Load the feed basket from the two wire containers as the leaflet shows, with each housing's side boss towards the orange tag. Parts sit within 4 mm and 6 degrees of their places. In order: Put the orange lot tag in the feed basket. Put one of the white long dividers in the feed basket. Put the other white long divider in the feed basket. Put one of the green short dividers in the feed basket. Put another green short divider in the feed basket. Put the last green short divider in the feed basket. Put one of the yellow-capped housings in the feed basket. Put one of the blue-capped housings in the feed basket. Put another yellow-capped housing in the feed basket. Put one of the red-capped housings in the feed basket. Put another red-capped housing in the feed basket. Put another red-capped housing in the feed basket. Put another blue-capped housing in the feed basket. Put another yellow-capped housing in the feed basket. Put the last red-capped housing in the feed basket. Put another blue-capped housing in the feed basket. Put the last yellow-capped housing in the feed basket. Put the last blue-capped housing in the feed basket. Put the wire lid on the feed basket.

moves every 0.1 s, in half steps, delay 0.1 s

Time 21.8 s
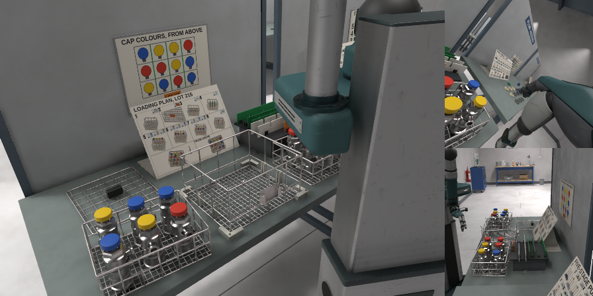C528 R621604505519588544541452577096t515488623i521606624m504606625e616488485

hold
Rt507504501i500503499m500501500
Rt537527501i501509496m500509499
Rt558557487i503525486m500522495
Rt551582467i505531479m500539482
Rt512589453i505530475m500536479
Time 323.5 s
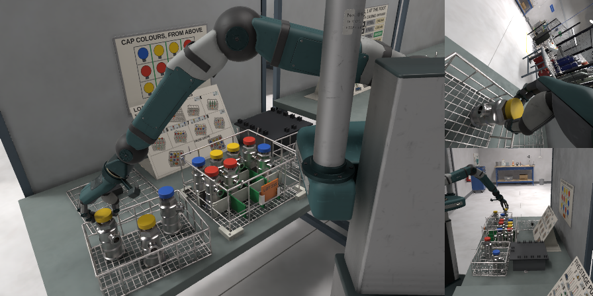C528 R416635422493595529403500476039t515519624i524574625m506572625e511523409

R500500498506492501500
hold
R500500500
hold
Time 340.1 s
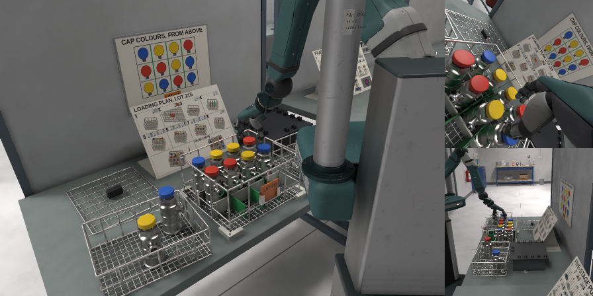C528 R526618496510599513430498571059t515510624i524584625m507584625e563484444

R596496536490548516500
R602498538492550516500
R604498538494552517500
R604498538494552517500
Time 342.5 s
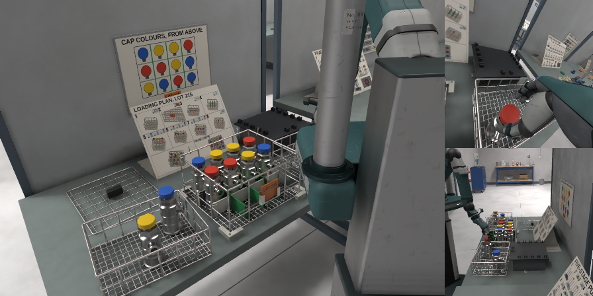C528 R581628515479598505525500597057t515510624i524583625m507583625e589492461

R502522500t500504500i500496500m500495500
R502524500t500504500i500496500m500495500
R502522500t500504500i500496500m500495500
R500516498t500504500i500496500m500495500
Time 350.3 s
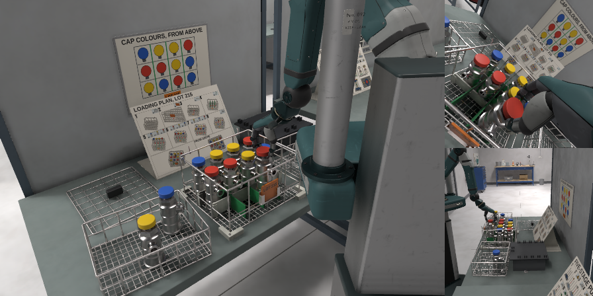C528 R532626477503600502439501579036t515521624i524574625m507570625e559486444

R500542500
R500528498
R500518498
R500512498
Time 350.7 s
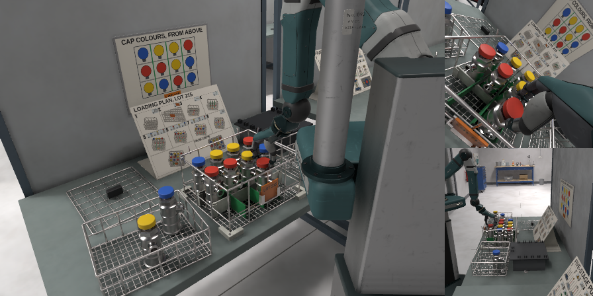C528 R532634477503600502439501579036t515521624i524574625m507570625e555493450

R500506500
R500502500
R500502498
R500502498500500500500
hold
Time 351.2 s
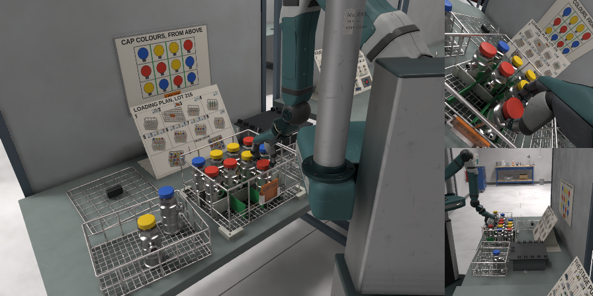C528 R532634477503600502439500579036t515520624i524573625m507570625e554494451

hold
R500498500
hold
hold
hold
R500498500
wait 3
R500500500t502516497i499492499m500494499
R500502500t500505500i500498500m500498500
R500504498t500499500i500501500m500501500
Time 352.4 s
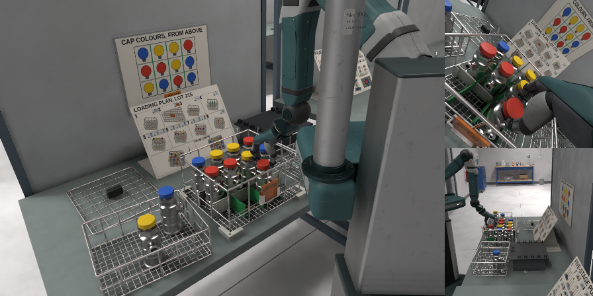C528 R531634477503600502439500579037t515520624i524574625m507570625e554494451

Rt500497500i500503500m500503500
Rt500495500i500506500m500507500
Rt501490500i500511500m500514500
Ri500507500
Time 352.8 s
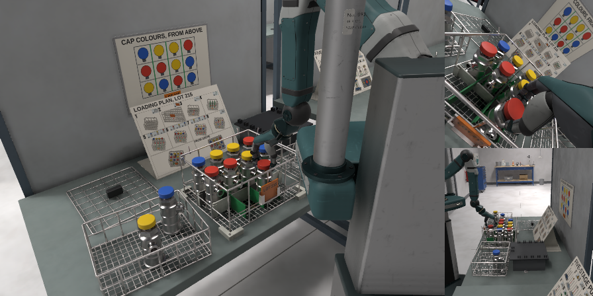C528 R532635477503600502439500579046t514516624i524578625m507575625e554494451

Rt501496500m500506500
Rt500499500
Rm500499500
hold
hold
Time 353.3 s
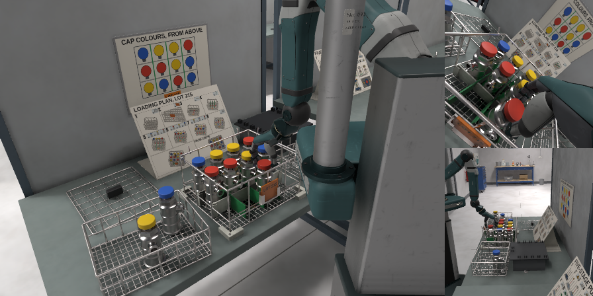C528 R531635477503600502439500579058t515511625i524584625m507584625e554494451

Rt500498500
R502496500
R502494500
R500488500
R500480498
R500472498
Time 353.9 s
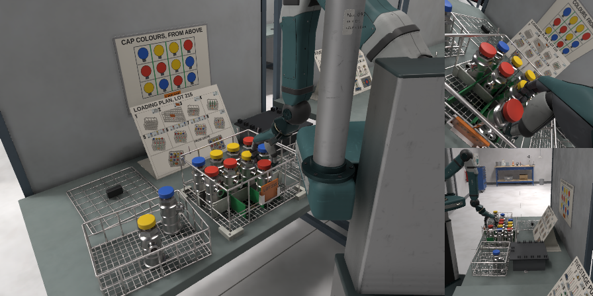C528 R532633477503600502439500579059t515510625i524584625m507584625e555492449

R500464500t500501500
R498456500500498500500
R491450496502496500500
R474452489502488499500
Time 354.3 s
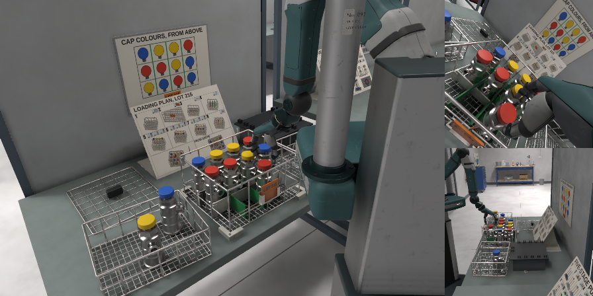C528 R531624477503600502438500579059t515510625i524584625m507584625e560484442

R455462481503480497500
R431476470505470495500
R415490460508462494500
R404496455510458494500
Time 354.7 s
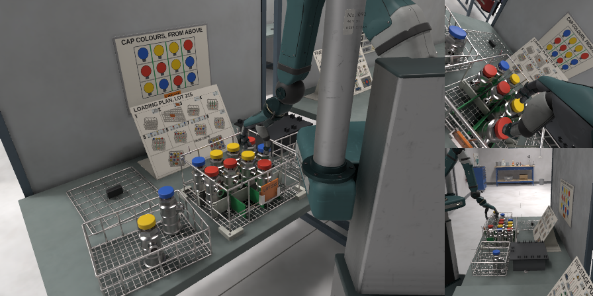C528 R520617472505600507425499566059t515510625i524584625m507584625e557480434

R401498453509458496500
R401498451509460496500
R401498451511462497500
R399498450511462499500
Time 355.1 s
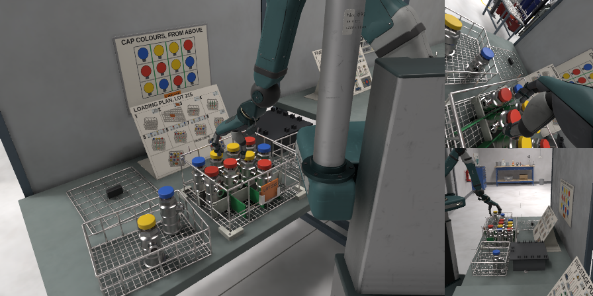C528 R499617464506598516408499540059t515510625i524584625m507584625e548482428

R399500450511464499500
R399500450511464499500
R401500449511466499500
R403500451511468499500
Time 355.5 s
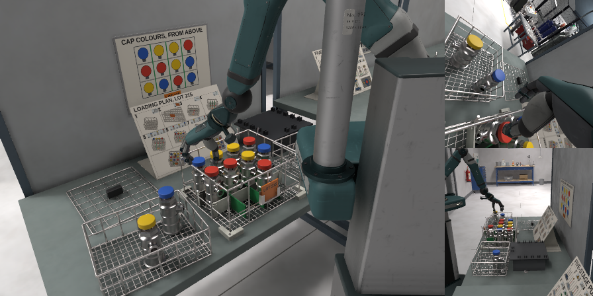C528 R478616454503597526401499513058t515510625i524584625m507584625e540486422

R407504452511470499500
R420518457510474500500
R438532468508480502500
R462544480504490501500
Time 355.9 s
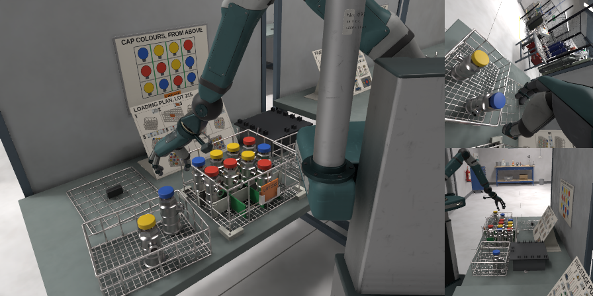C528 R459619446498594533400500492058t515510625i524584625m507584625e531493419

R482546489502496500500
R496532493
R499516496
R500506498
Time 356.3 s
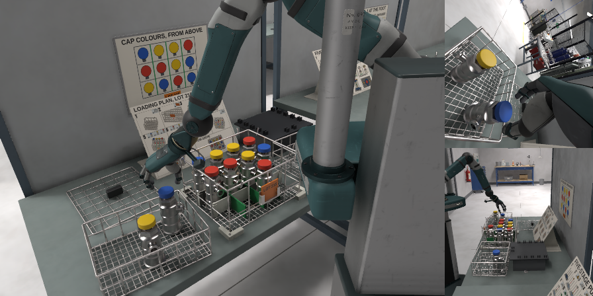C528 R455627444496594535401500489058t515510625i524584625m507584625e526499420

R500502500500500500500
hold
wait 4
R502504500t500505500i500495500m500495500
R502510500
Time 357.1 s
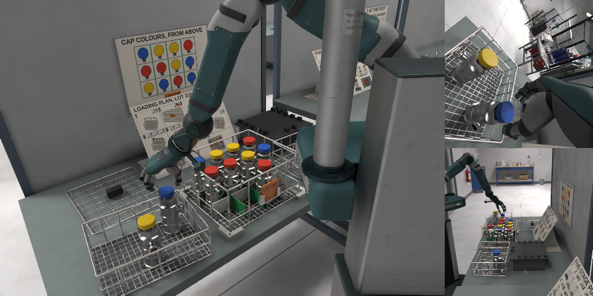C528 R455627444496594535401500489058t515510625i524584625m507584625e526499420

R502518500i500495500m500495500
R500522500t500504500i500495500m500495500
R500524500t500504500i500495500m500495500
R502524500t500504500i500495500m500495500
